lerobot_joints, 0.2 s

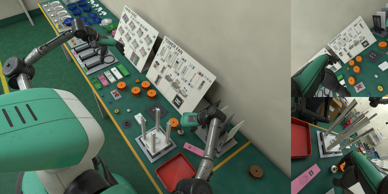R joints 69 21 -56 59 94 -91 -99, 552 -73 80, 13 10 -99, -60 80 1, 29, tips 15 16 125, 15 77 125, 6 43 74, -10 40 66, -21 39 60. L joints 87 89 -53 115 89 -78 19, 455 363 335, 0 0 -100, -99 15 0, 96, tips 15 12 123, 21 -106 124, 4 -106 125, -13 -107 122, -28 -104 102. Torso joints 244. Base. Camera 102 -333 985, 38 48 -79, 76 -65 -4
{"right_j1.pos": 69.2, "right_j2.pos": 21.1, "right_j3.pos": -55.9, "right_j4.pos": 59.0, "right_j5.pos": 94.2, "right_j6.pos": -91.2, "right_j7.pos": -99.4, "right_grip.pos": 31, "right_thumb_x.pos": 14.9, "right_thumb_y.pos": 15.9, "right_thumb_z.pos": 124.6, "right_index_x.pos": 15.0, "right_index_y.pos": 77.2, "right_index_z.pos": 125.3, "right_middle_x.pos": 6.4, "right_middle_y.pos": 43.4, "right_middle_z.pos": 74.3, "right_ring_x.pos": -9.8, "right_ring_y.pos": 40.1, "right_ring_z.pos": 66.0, "right_little_x.pos": -21.2, "right_little_y.pos": 39.4, "right_little_z.pos": 59.8, "left_j1.pos": 86.5, "left_j2.pos": 88.9, "left_j3.pos": -53.3, "left_j4.pos": 115.4, "left_j5.pos": 89.4, "left_j6.pos": -78.3, "left_j7.pos": 18.7, "left_grip.pos": 100, "left_thumb_x.pos": 15.1, "left_thumb_y.pos": 12.0, "left_thumb_z.pos": 123.1, "left_index_x.pos": 21.1, "left_index_y.pos": -105.7, "left_index_z.pos": 124.2, "left_middle_x.pos": 4.0, "left_middle_y.pos": -106.2, "left_middle_z.pos": 125.3, "left_ring_x.pos": -12.5, "left_ring_y.pos": -106.9, "left_ring_z.pos": 121.5, "left_little_x.pos": -28.1, "left_little_y.pos": -104.4, "left_little_z.pos": 102.2, "t1.pos": 243.8, "forward.pos": 0.0, "left.pos": 0.0, "turn_left.pos": 0.0}

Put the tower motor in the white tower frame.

{"right_j1.pos": 70.6, "right_j2.pos": 17.4, "right_j3.pos": -56.4, "right_j4.pos": 54.9, "right_j5.pos": 93.4, "right_j6.pos": -90.9, "right_j7.pos": -99.9, "right_grip.pos": 31, "right_thumb_x.pos": 14.7, "right_thumb_y.pos": 15.8, "right_thumb_z.pos": 124.6, "right_index_x.pos": 14.8, "right_index_y.pos": 76.9, "right_index_z.pos": 125.3, "right_middle_x.pos": 6.4, "right_middle_y.pos": 43.4, "right_middle_z.pos": 74.4, "right_ring_x.pos": -9.9, "right_ring_y.pos": 40.2, "right_ring_z.pos": 65.3, "right_little_x.pos": -20.5, "right_little_y.pos": 39.4, "right_little_z.pos": 60.0, "left_j1.pos": 86.5, "left_j2.pos": 88.9, "left_j3.pos": -53.3, "left_j4.pos": 115.4, "left_j5.pos": 89.4, "left_j6.pos": -78.3, "left_j7.pos": 18.6, "left_grip.pos": 100, "left_thumb_x.pos": 15.1, "left_thumb_y.pos": 12.0, "left_thumb_z.pos": 123.1, "left_index_x.pos": 21.1, "left_index_y.pos": -105.7, "left_index_z.pos": 124.2, "left_middle_x.pos": 4.0, "left_middle_y.pos": -106.2, "left_middle_z.pos": 125.3, "left_ring_x.pos": -12.5, "left_ring_y.pos": -106.9, "left_ring_z.pos": 121.5, "left_little_x.pos": -28.1, "left_little_y.pos": -104.4, "left_little_z.pos": 102.2, "t1.pos": 243.8, "forward.pos": 0.0, "left.pos": -0.1, "turn_left.pos": 0.0}
